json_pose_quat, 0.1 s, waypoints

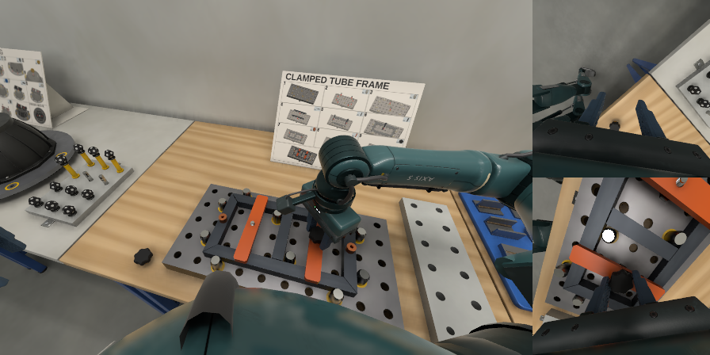R 314 -172 941, 0 0 -100, 96 27 0, 39. L 342 394 993, 1 0 -100, 99 12 1, 54. Base. Head -11 45. Camera 109 -16 1349, 69 -14 -71, -20 -98 0
{"right": {"position": [0.314, -0.172, 0.941], "rotation": [0.000, -0.603, -0.798, 0.001], "gripper": 0.039}, "left": {"position": [0.342, 0.394, 0.993], "rotation": [0.002, 0.664, 0.747, 0.004], "gripper": 0.054}, "base": [0.000, 0.000, 0.000], "head": [-0.196, 0.786]}

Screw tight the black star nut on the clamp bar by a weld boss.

{"right": {"rotation": [0.000, -0.886, -0.463, 0.001], "gripper": 0.029}, "left": {"position": [0.342, 0.393, 0.993]}, "base": [0.000, 0.000, 0.001], "head": [-0.199, 0.786]}
